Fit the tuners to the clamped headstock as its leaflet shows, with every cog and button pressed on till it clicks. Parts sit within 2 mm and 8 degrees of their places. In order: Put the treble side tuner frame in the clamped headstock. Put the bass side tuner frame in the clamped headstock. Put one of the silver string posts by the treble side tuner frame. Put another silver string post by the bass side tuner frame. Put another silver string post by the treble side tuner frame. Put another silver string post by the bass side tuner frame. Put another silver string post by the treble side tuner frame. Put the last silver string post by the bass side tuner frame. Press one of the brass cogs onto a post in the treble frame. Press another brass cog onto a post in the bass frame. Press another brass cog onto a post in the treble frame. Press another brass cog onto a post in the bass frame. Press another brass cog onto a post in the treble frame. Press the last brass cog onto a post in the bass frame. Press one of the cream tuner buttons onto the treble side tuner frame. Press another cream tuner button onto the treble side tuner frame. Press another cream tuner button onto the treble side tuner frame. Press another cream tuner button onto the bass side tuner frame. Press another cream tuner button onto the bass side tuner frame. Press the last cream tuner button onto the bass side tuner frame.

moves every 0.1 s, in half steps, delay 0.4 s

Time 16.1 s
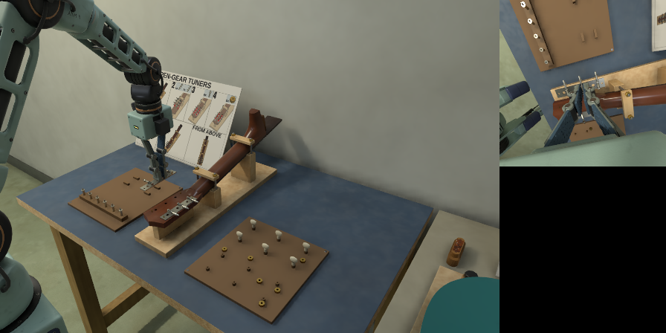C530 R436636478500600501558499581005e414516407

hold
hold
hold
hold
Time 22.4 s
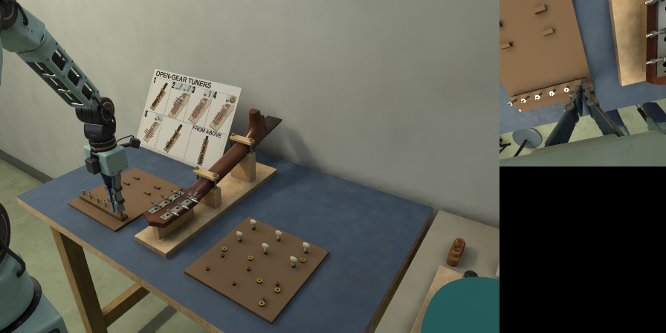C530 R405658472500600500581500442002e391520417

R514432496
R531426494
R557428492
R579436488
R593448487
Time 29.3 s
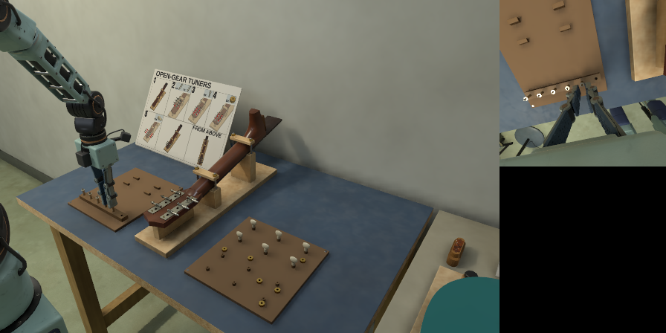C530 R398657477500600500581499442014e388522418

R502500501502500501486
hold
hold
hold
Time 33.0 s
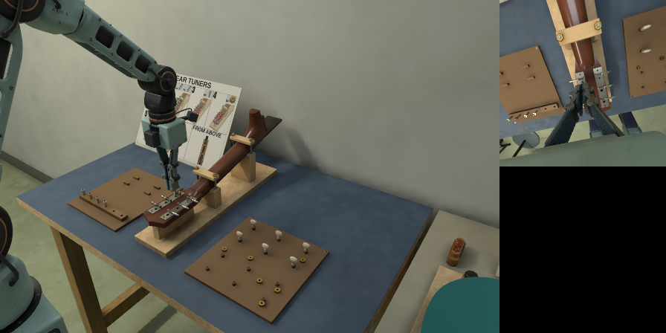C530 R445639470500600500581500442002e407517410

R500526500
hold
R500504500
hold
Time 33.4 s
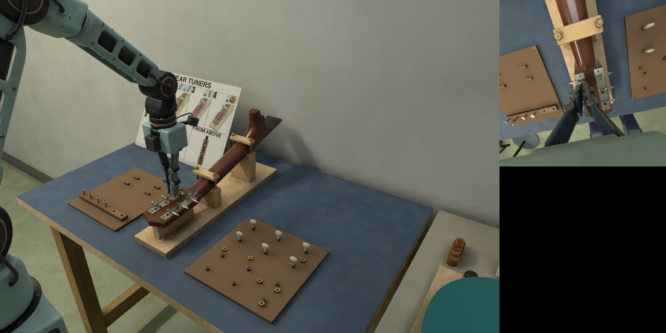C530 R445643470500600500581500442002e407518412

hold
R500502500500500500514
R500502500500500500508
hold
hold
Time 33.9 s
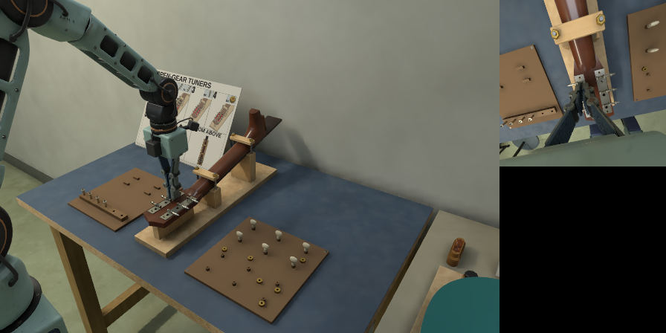C530 R445646470500600500581500442002e408519413

R500490500
R500474500
R489464503
R472468505
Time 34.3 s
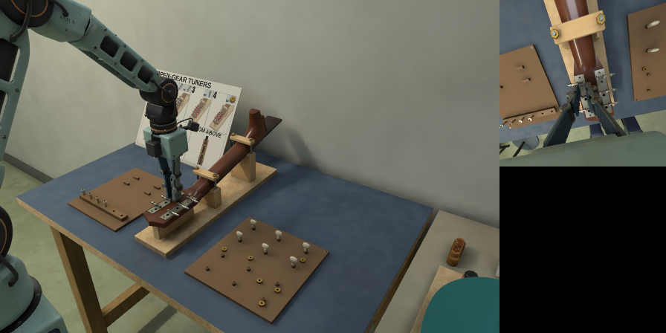C530 R445646470500600500581500442014e408519414

R449478511
R425488517
R412496521
R407504521
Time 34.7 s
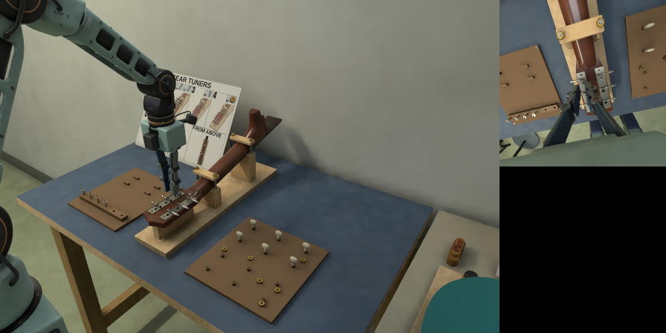C530 R443640471500600500581500442014e407517411

R405512520
R405518520
R407522521
R407528521
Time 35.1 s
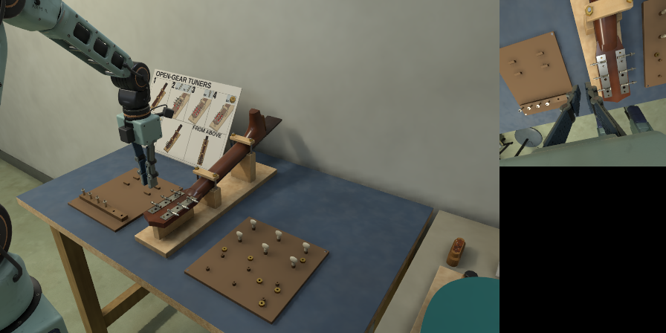C530 R426638474500600500581500442014e400515409

R414536520
R423542517
R443540513
R467536507e479518518
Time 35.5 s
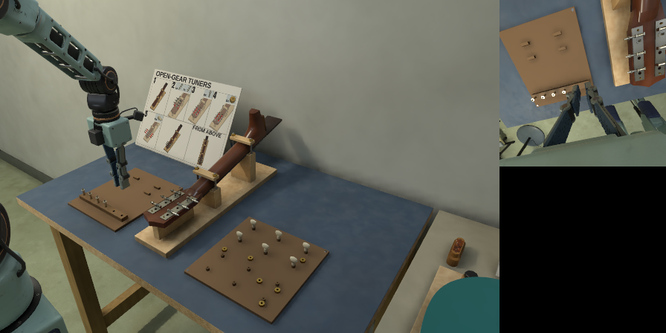C530 R406642479500600500581500442014e391516411

R487524502
R497510501
hold
hold
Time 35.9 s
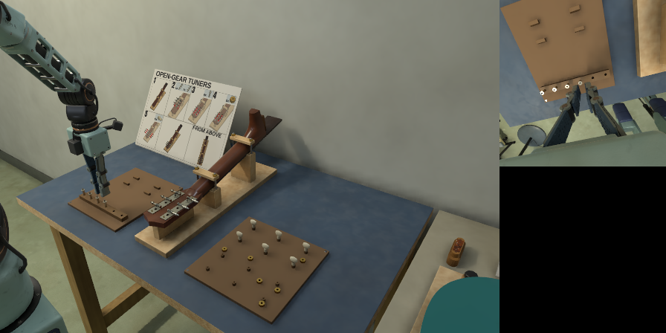C530 R391651482501600500581499441014e384521417

hold
R500500500
hold
hold
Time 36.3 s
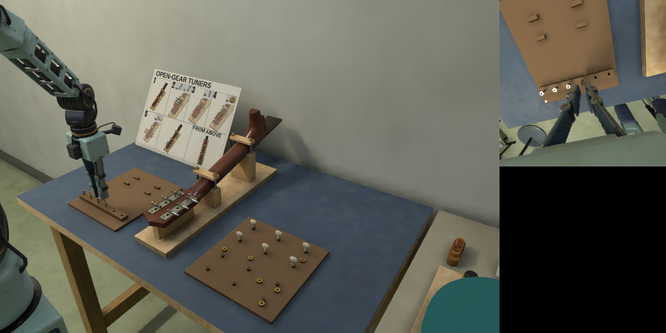C530 R390653482500600500581500442014e383523418

R500510500
R500520500
R500522500
R500518500
R501512498
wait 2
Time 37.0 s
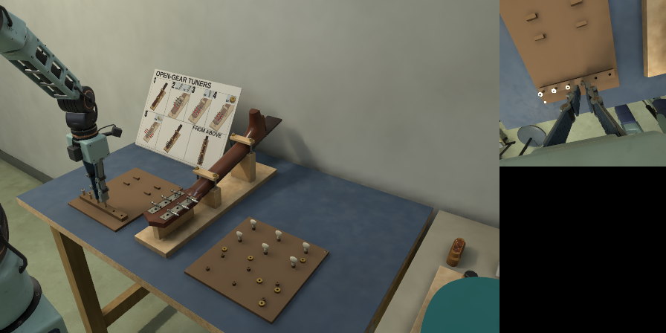C530 R390655482500600500581500442014e383524419

R499498502500500500486
hold
R500500500
hold
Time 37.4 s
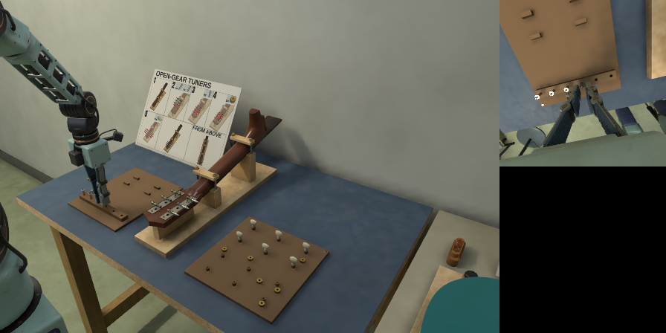C530 R391658482500600500581500442014e383525421

hold
hold
hold
hold
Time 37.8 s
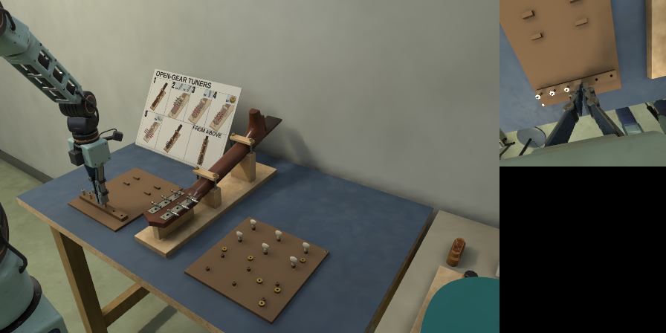C530 R390658482500600500581500442003e383525421

R500478500
R501456498
R513442493
R530442487
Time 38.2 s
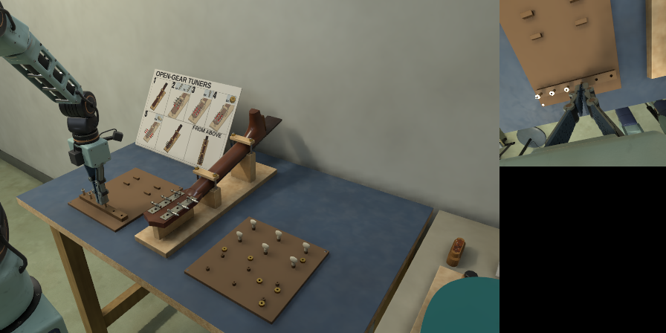C530 R390658482500600500581500442002e383525421

R555446477
R577450466
R589458461
R592466459
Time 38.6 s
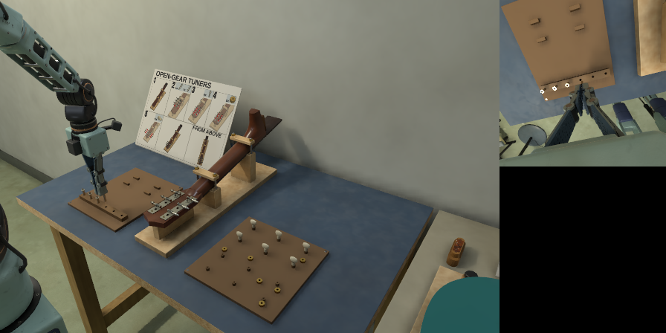C530 R392648481500600501581500442002e384521416

R597472459
R598476457
R597480459
R597484459
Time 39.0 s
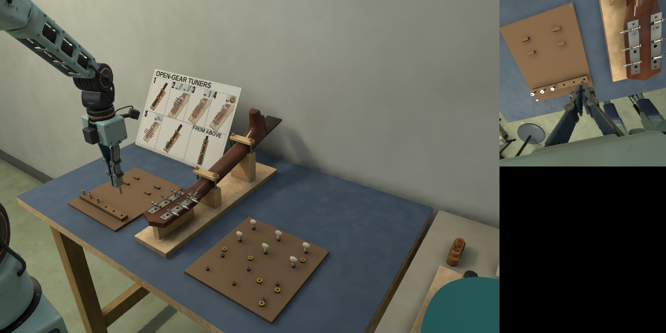C530 R409638474500600501581501442002e391514407

R594490460
R589498461
R568510471e518504505
R538520484
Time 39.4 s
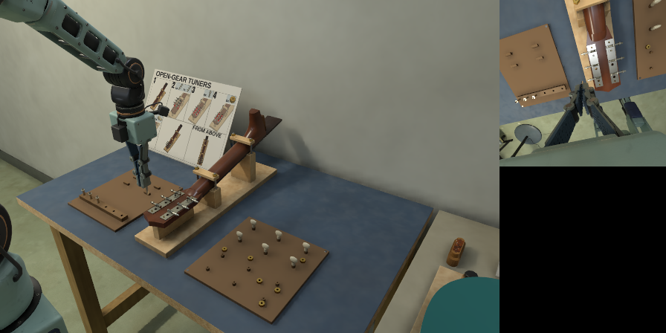C530 R430633464499600500581501442002e399510401

R517524493
R504520500
R500520500
R498520499
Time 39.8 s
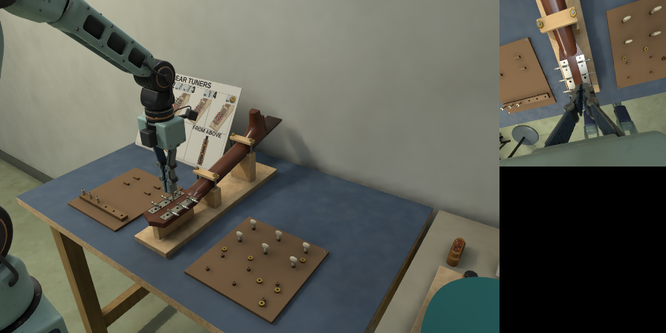C530 R447634457499600500581501442002e406510400

R500512500
hold
hold
R500514500
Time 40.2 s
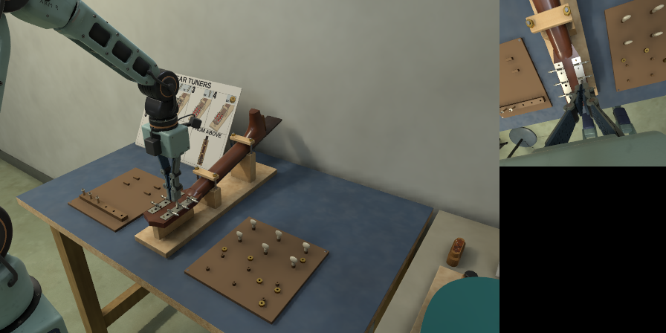C530 R448638457500600500581500442002e407512403

R500528500
R500532500
R500526500
R500514500
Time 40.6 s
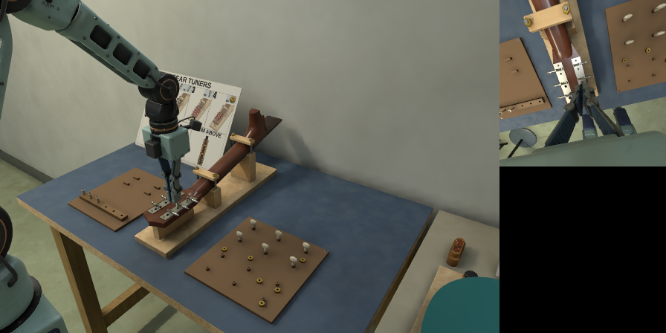C530 R448640457500600500581500442002e407512403

hold
hold
R500502500500500500514
R500502500500500500508
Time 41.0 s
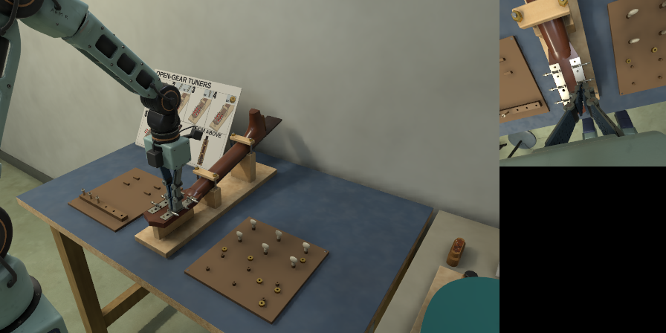C530 R448646456500600500581500442002e409514407

hold
hold
R499492502
R499474502
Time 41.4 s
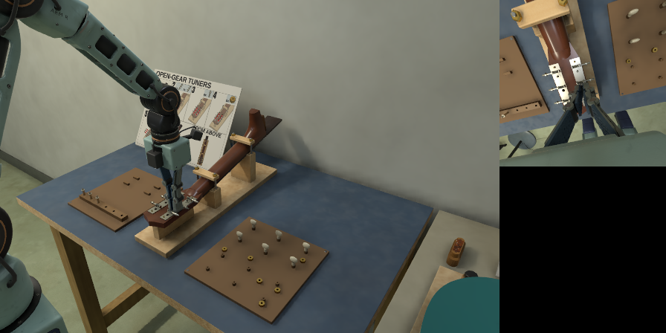C530 R448646456500600500581500441009e409514407

R488464505
R471470512
R448482524
R424494536
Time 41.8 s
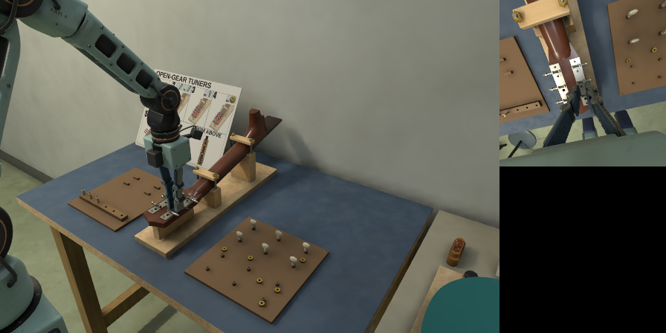C530 R448644457500600500581500441014e409514406

R412500541
R408506544
R408510544
R409512542
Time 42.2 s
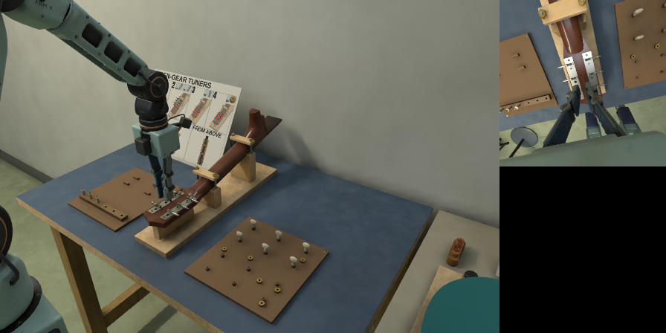C530 R440639461500600500581500441014e405512403

R408514541
R407516543e457518525
R409520542
R412522541
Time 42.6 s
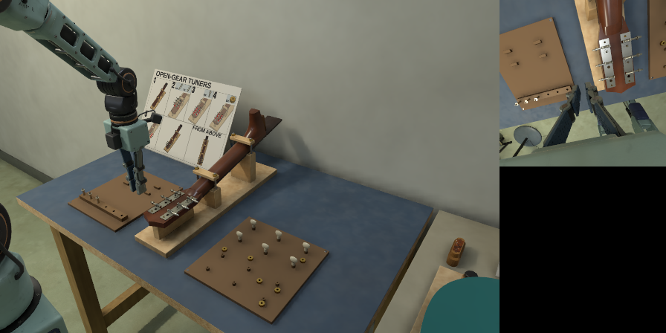C530 R420640470500600500581500441014e397513407

R412526541
R418530538
R439532529
R464532517
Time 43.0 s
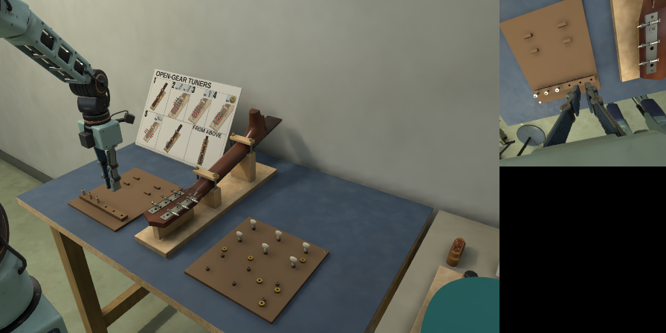C530 R400644480501600500581499441014e388517412

R487524507
R497512501
R500502500
hold
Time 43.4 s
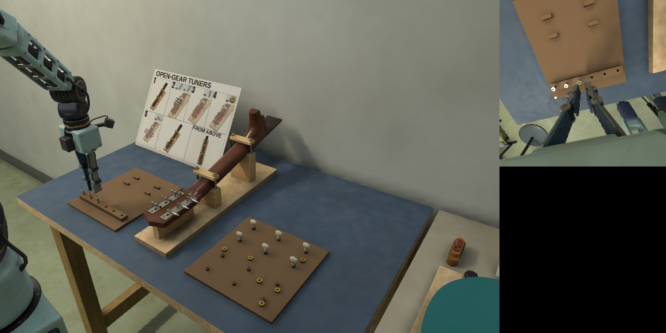C530 R385650486501600499581499442014e380524419

hold
hold
hold
hold
R502510501
